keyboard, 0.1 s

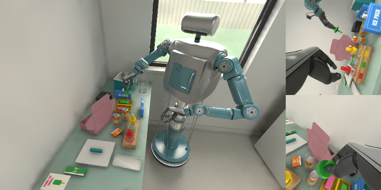R -96 550 871, -1 96 -29, -100 -1 1, 0, tips 17 35 124, 17 55 125, 7 45 63. L 169 628 624, -63 71 -31, 75 48 -45, 6, tips 15 -32 124, 16 -62 125, 6 -44 74. Base. Camera 837, 2 57 82, 100 -4 0

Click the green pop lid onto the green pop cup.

R> d5 f1 s23 i2 q3 j1 x1
